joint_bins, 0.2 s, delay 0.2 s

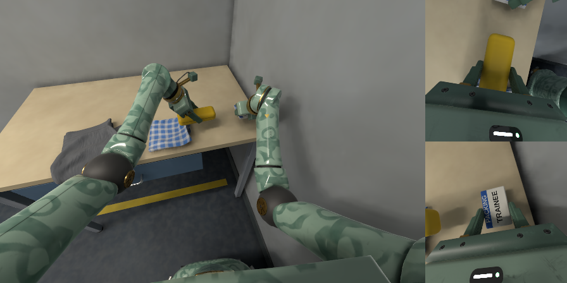R joints 41 -14 9 86 144 91 140, 666 -191 863, 64 6 -76, 10 -99 1, 54. L joints 62 -7 -17 55 68 -105 -27, 646 6 883, 16 -51 -85, -98 -17 -9, 56. Torso joints 289. Base. Head -6 52. Camera 161 -7 1318, 62 -6 -79, -10 -100 0

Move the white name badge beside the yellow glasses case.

118 127 128 139 130 129 123 113 128 123 124 119 121 140 124 116 128 128 128 128 128 128
